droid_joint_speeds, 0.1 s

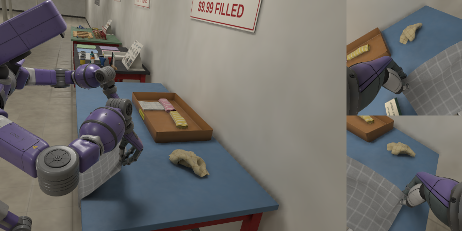R joints 100 47 -64 109 71 -89 58, 502 -140 149, -34 13 -93, 94 3 -34, 0, tips 14 41 125, 21 51 126, 4 50 125, -12 47 121. L joints 95 52 -57 108 71 -90 51, 502 185 150, -34 -13 -93, -94 3 34, 0, tips 16 -40 124, 22 -54 126, 4 -55 124, -13 -50 121. Torso joints 396. Base. Camera 328 -1007 694, 34 86 -37, 94 -32 12

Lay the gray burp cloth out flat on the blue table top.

[-0.09, -0.15, -0.06, -0.33, -0.18, 0.19, -0.18, 1.00, 0.000, 0.000, 0.000, 0.000, 0.000, 0.000, 0.000, 0.000, 0.000, 0.000, 0.000, 0.000, -0.09, -0.14, -0.07, -0.31, -0.16, 0.22, -0.22, 1.00, 0.000, 0.000, 0.000, 0.000, 0.000, 0.000, 0.000, 0.000, 0.000, 0.000, 0.000, 0.000, 0.000, 0.000, 0.000, 0.00]
